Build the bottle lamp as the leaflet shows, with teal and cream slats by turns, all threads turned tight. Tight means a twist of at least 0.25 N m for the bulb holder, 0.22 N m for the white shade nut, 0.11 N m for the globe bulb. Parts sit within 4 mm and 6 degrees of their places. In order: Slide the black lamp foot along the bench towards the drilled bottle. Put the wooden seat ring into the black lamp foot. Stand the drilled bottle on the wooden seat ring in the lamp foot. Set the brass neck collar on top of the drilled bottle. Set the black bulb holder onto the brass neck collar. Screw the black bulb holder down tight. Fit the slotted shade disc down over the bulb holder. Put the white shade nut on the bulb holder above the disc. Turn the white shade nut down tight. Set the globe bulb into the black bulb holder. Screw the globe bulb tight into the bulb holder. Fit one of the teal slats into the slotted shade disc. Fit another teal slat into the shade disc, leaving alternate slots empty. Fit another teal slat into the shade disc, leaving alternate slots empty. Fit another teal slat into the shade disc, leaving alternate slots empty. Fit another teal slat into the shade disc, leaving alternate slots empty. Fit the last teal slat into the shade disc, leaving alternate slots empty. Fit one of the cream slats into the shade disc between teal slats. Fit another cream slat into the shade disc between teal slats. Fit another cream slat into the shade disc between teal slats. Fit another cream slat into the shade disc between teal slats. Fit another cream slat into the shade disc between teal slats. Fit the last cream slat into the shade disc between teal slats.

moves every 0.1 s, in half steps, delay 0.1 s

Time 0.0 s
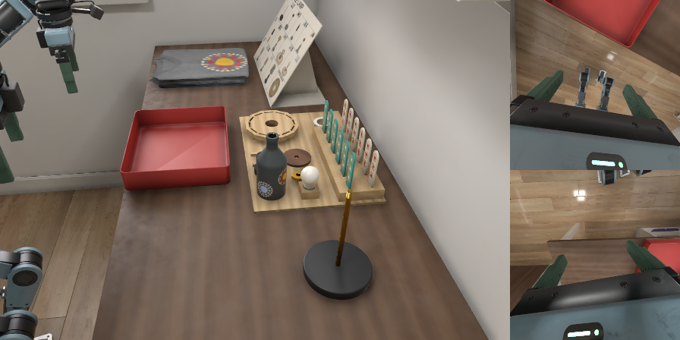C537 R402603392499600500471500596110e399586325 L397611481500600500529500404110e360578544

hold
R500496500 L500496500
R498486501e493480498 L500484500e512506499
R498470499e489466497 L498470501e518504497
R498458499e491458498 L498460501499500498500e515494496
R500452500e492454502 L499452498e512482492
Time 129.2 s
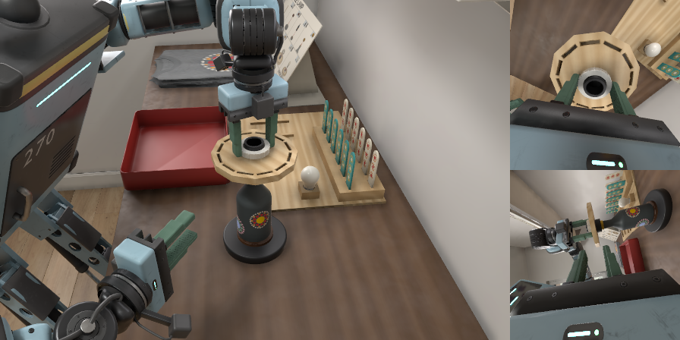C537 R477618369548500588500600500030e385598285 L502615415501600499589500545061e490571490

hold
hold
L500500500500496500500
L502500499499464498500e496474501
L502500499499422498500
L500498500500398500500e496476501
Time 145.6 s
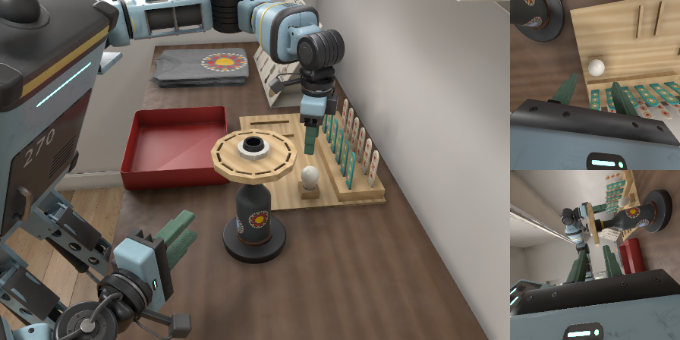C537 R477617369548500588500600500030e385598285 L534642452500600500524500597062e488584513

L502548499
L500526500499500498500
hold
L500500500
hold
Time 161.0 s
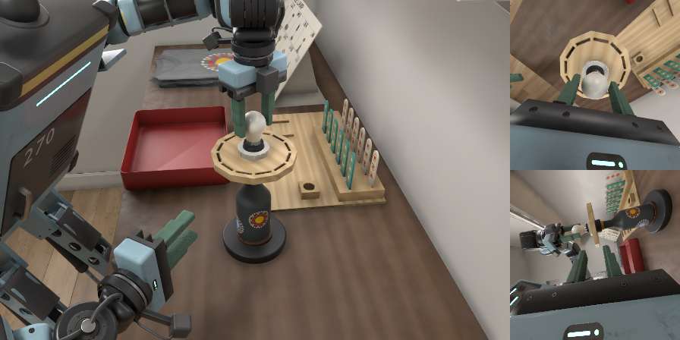C537 R477618369548500588500600500030e385598285 L502604415500600499561501579053e488564489

L500500500501392502500e496484501
L500500500502392499500
L500500500502392499500
L500500500501392502500e496484501
L500500500501392502500
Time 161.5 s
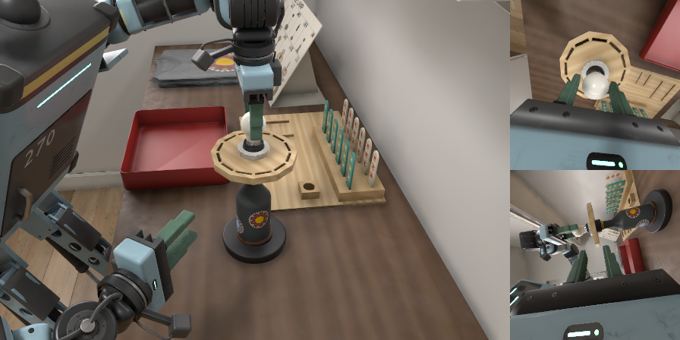C537 R477617369548500588500600500030e385599285 L502604415500600499475501597053e488561490

L500498500500392500500
L498502501502392501500e494484502
L500500500501392502500
L500500500500392500500
L500498500502392499500e492476500
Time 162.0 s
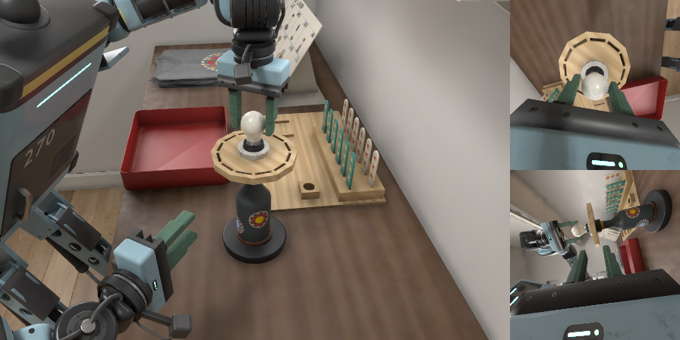C537 R477618369548500588500600500030e385598285 L502604415500600499402500521053e486556490

L500500500502392501500
L500500500501392502500
L500502500501392502500e492482502
L500500500500392500500
L500498500502392499500
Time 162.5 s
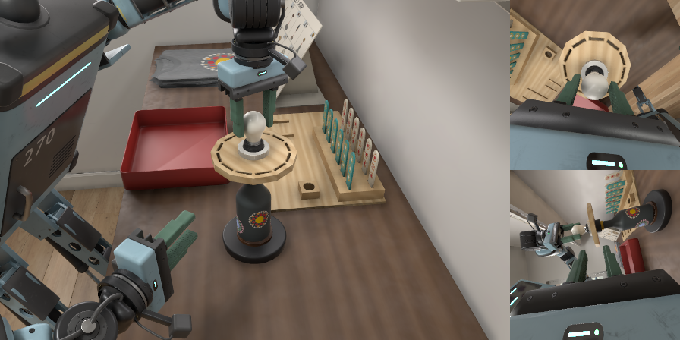C537 R477618369548500588500600500030e385598285 L502604415500600499423499436053e485552490

L500500500501392502500e489476497
L500500500501392502500
L500500500502392499500
L500500500502416499500
L500500500500460500500
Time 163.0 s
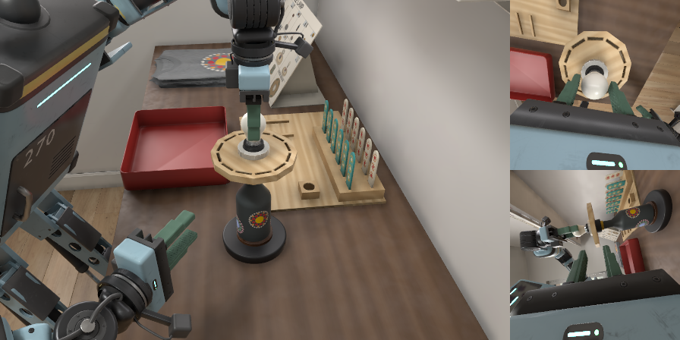C537 R477617369548500588500600500030e385598285 L502604415500600500517500401053e482545489

hold
hold
L500500500500500500488
Le498494499
hold
hold
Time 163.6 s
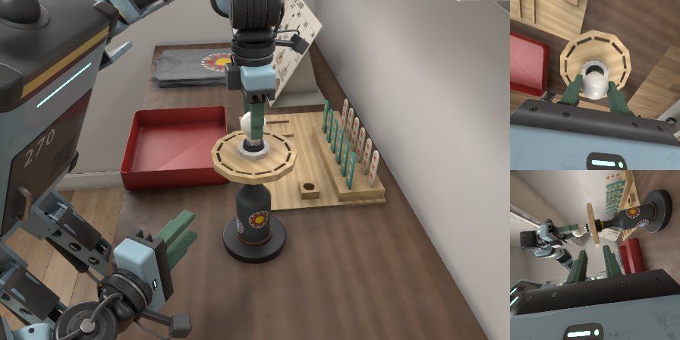C537 R477617369548500588500600500030e385598285 L502604415500600500522500402044e481545489

L500500500500508500500
L500500500498546501500
L500500500498586501500e509518504
L499500498498604499500
L499500498498606499500
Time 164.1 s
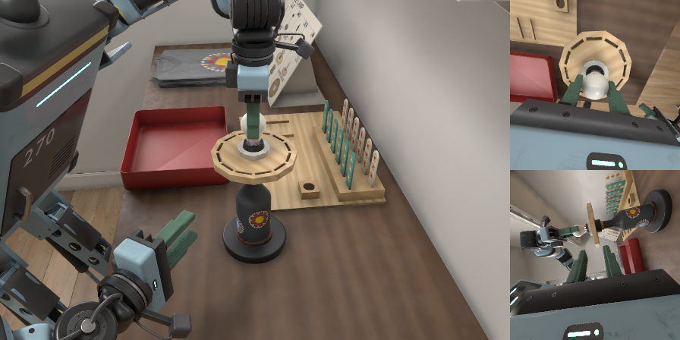C537 R477618369548500588500600500030e385598285 L502604415499600500489500401044e482547489

L499500498498608501500e509520502
L499500498498610501500
L499500498498608501500
L499500498498608501500e508520500
L499500498498608501500
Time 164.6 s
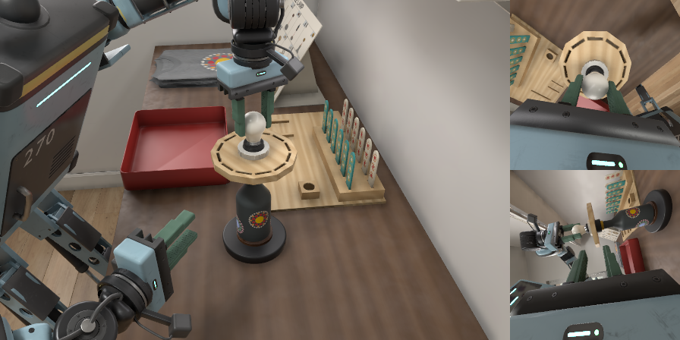C537 R477618369548500588500600500030e385598285 L502604415500600500410500456044e485553490

L499500498498608501500e507520502
L499500498498608501500
L499500498498608501500e504514501
L499500498498608501500
L499498498498608499500
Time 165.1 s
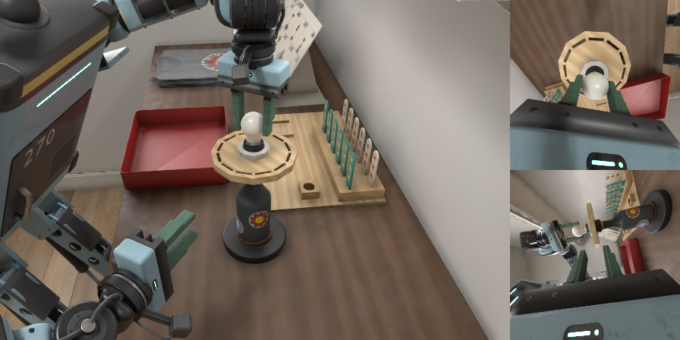C537 R477618369548500588500600500030e385598285 L502605415500600499415500552044e487558490

L499498498498608499500e504512499
L499498498498608499500
L499498498498608499500
L499500498498608499500e504514499
L499500498498608499500
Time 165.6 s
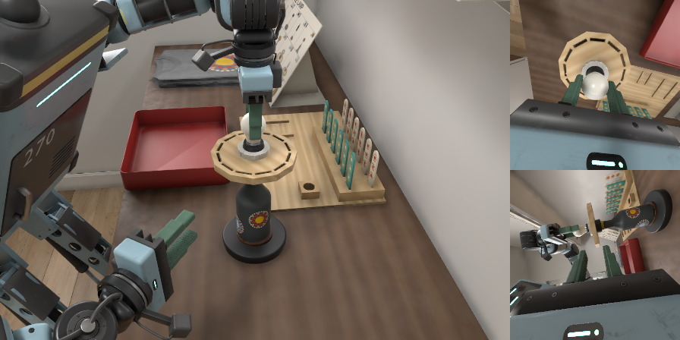C537 R477617369548500588500600500030e385598285 L502605415499600500499500600044e488562490

L499500498498608499500
L500498500498608501500e502512501
L500498500498602501500
L500498500498562501500
L499498498498522501500
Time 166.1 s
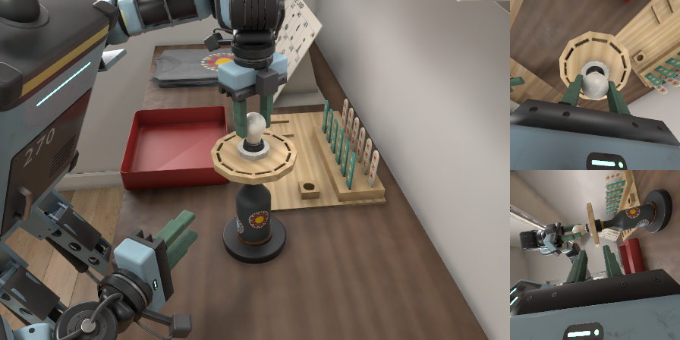C537 R477617369548500588500600500030e385598285 L502605415500600500583500556044e489566489

hold
hold
L500498500500500500510
L500498500500500500509
hold
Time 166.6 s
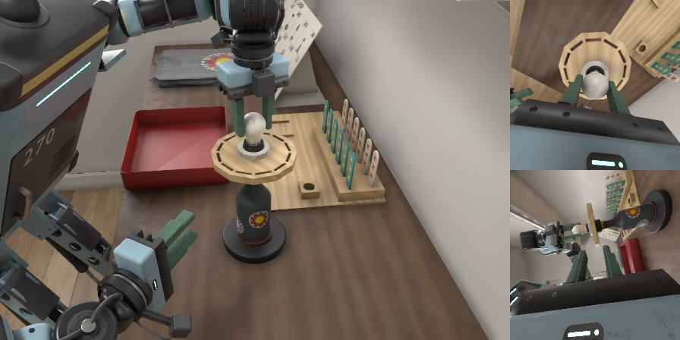C537 R477618369548500588500600500030e385598285 L502605415500600500588500548052e489566489

hold
L500502500501476502500
L500502500501434502500e496488501
L500500500500404500500
L500498500500392500500
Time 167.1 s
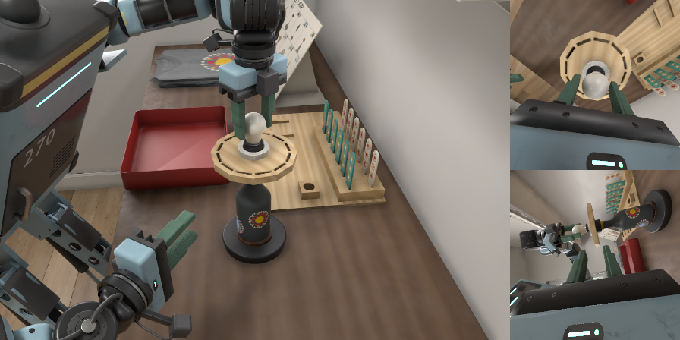C537 R477618369548500588500600500030e385598285 L502605415500600499568501573053e489565489

L500500500500392500500e497486503
L500502500502392501500
L500500500502392501500
L500500500501392502500e496482499
L500500500500390500500
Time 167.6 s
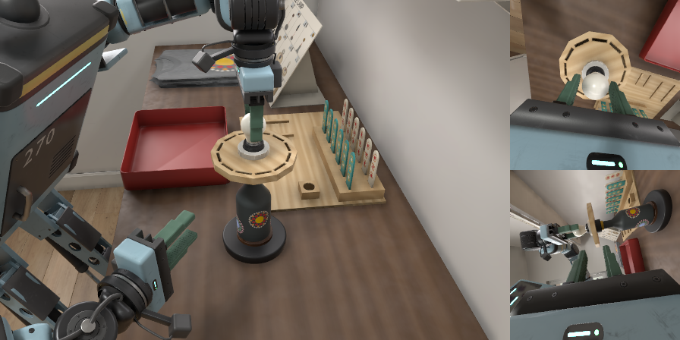C537 R477618369548500588500600500030e385598285 L502605414499600499465500594053e488561490

L500498500502390499500
L500500500501392502500e495484503
L500500500501392502500
L501500502502392499500
L500500500502392499500e494482500
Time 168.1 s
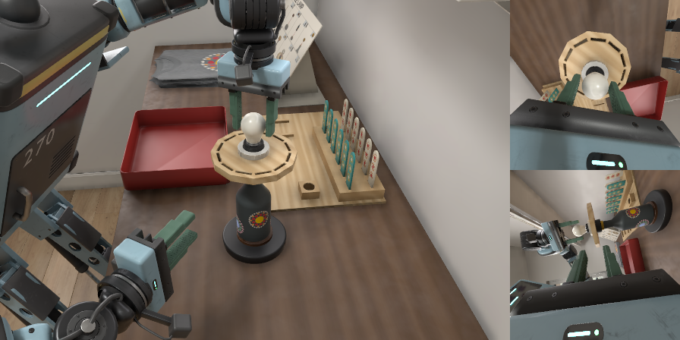C537 R477617369548500588500600500030e385598285 L502605415500600499404500530053e487557490

L500500500501390502500
L500500500501392502500e492478500
L500500500500392500500
L500500500502392499500
L500500500501390502500e491480498
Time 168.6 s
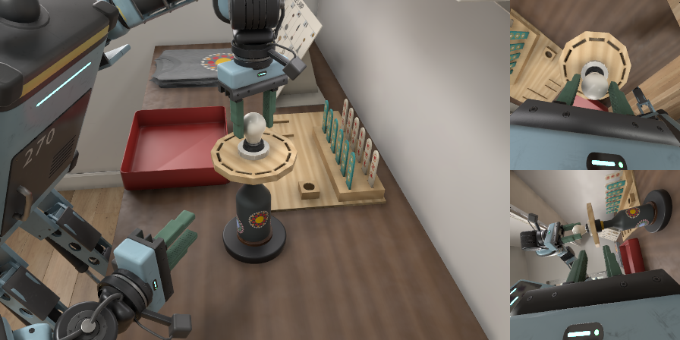C537 R477618369548500588500600500030e385598285 L502605415500600500431500428053e484551490

L500500500501390502500
L500500500500392500500e489476499
L500500500500392500500
L500498500500416500500
L500500500501458502500
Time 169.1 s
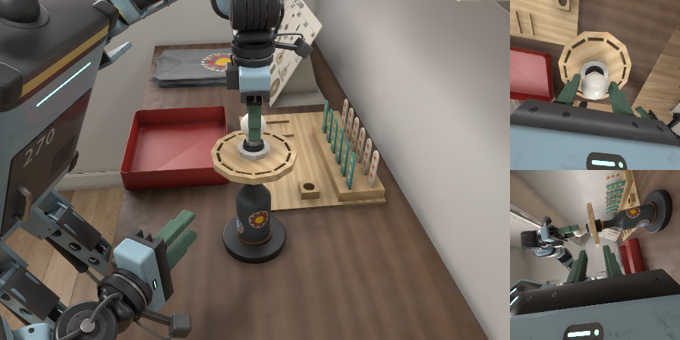C537 R477617369548500588500600500030e385598285 L502605415500600499513499401053e482546490

L500500500
hold
hold
L500500500500502500488
hold
hold
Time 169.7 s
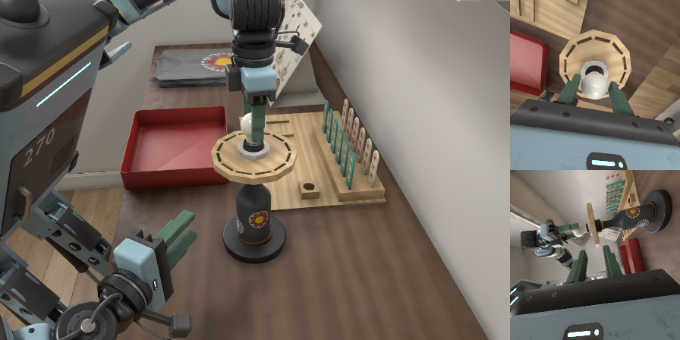C537 R477617369548500588500600500030e385598285 L502605415499600499523500403044e482546489

hold
L500500500499524498500e499498498
L500500500499566498500
L500500500500598500500e509518502
L499500498498606501500
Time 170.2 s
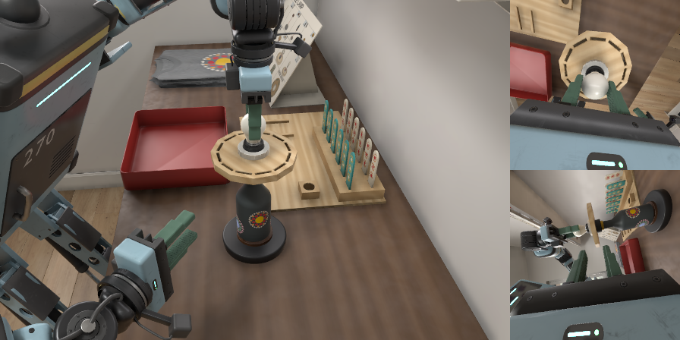C537 R477618369548500588500600500030e385598285 L502605415500600500491500400044e483548489

L499500498498608501500
L499500498498608501500e509522502
L499500498498610501500
L499500498498608499500e507516502
L499500498498610501500
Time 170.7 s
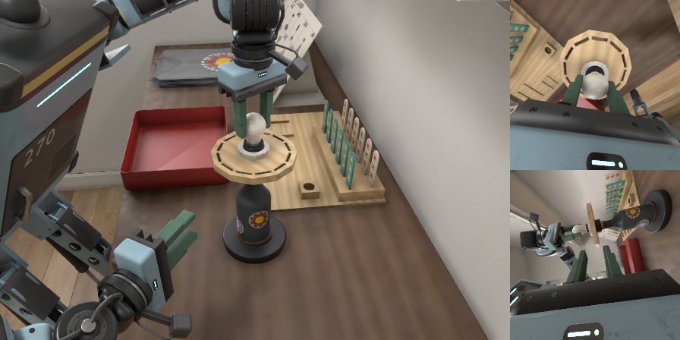C537 R477618369548500588500600500030e385598285 L502605415500600500416500446044e485553490

L499500498498608501500
L499500498498608501500e506520500
L499500498498608501500
L499500498500608500500e504514499
L499500498498610499500
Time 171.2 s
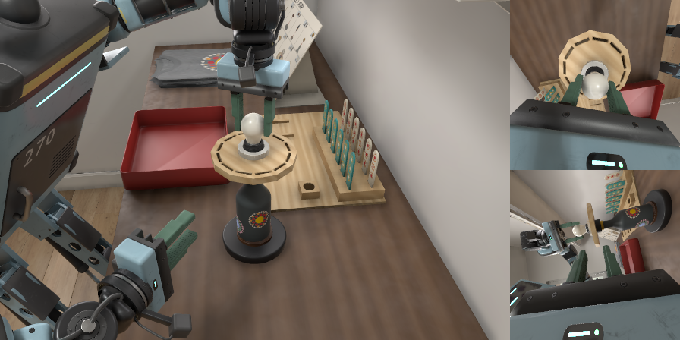C537 R477618369548500588500600500030e385598285 L502605415499600499414500551044e487559490

L499500498498610499500e504512499
L499500498498608499500
L499500498498610499500
L499500498498608499500e504514499
L499500498498608499500
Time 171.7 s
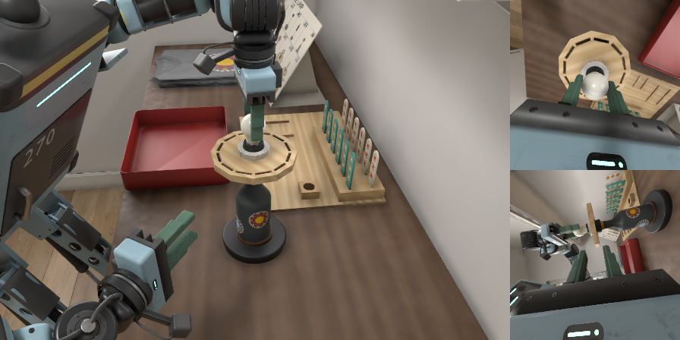C537 R477618369548500588500600500030e385598285 L502605415499600500499500600044e488563489

L499500498498608499500e502510501
L499500498498608501500
L499500498498608501500
L500500500498584501500e504510501
L500500500498542501500
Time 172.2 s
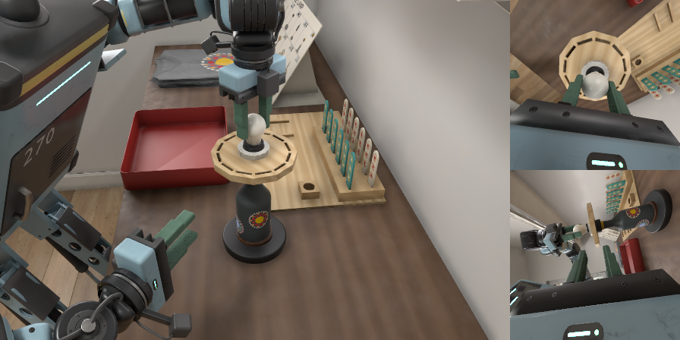C537 R477618369548500588500600500030e385598285 L502606415500600500583500556044e489566489

L500500500498512501500
hold
hold
L500500500501500502510
L500500500501500502509
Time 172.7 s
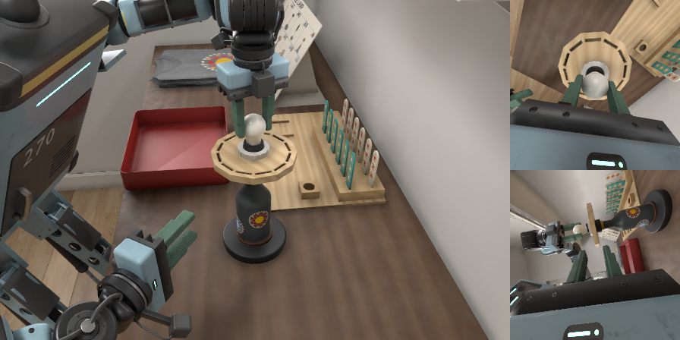C537 R477617369548500588500600500030e385598285 L502606415500600499588500547044e489566489

hold
hold
L500500500500474500500
L500500500500432500500e497488503
L500500500500402500500
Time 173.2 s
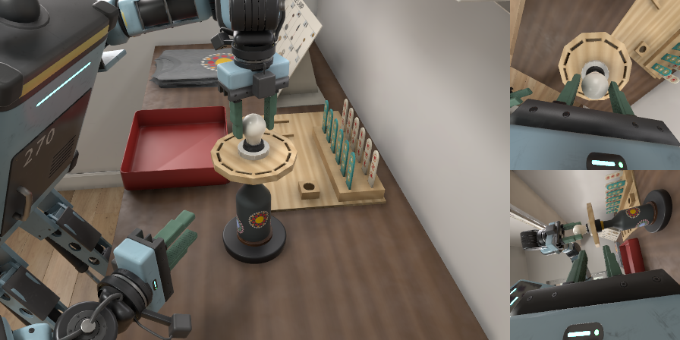C537 R477618369548500588500600500030e385598285 L502606415500600499581501559053e489565489

L500498500500392500500
L500500500501390502500e498488499
L500500500502390501500
L500500500502390501500e496484499
L499500498500390500500
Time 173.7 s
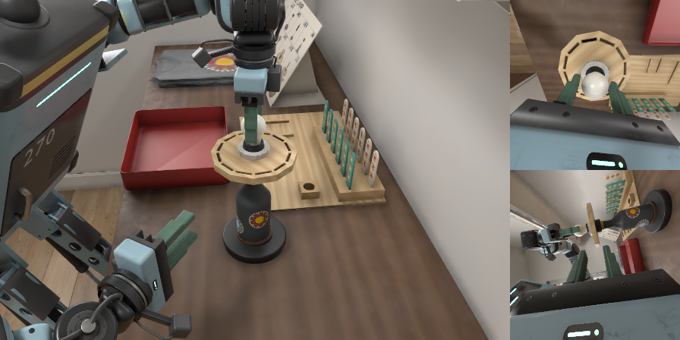C537 R477618369548500588500600500030e385598285 L502605415500600500493500600053e488562490

L500500500500390500500
L501500502501392502500e495482503
L500500500501390502500
L500498500502390501500
L500500500502390501500e494482500
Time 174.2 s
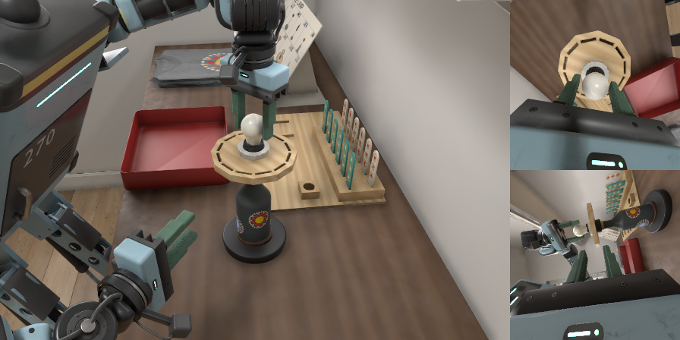C537 R477617369548500588500600500030e385598285 L502605415500600499416500555053e487559490

L500500500500392500500
L500500500500392500500
L500500500501390502500e493480498
L500500500502390501500
L500500500502388499500
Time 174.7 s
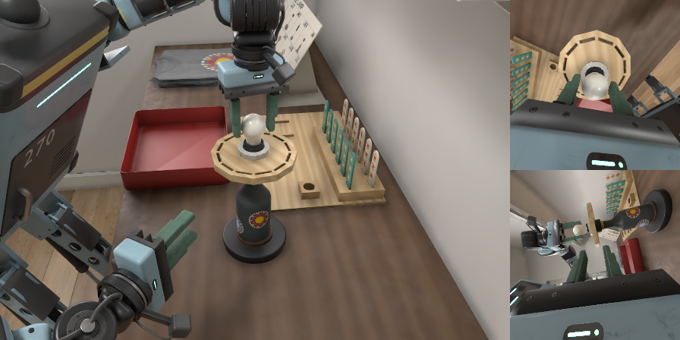C537 R477617369548500588500600500030e385598285 L502605415500600499409499458053e485554490

L498502501500390500500e491478498
L500500500501390502500
L500498500501390502500e489476499
L500500500500390500500
L500500500500414500500
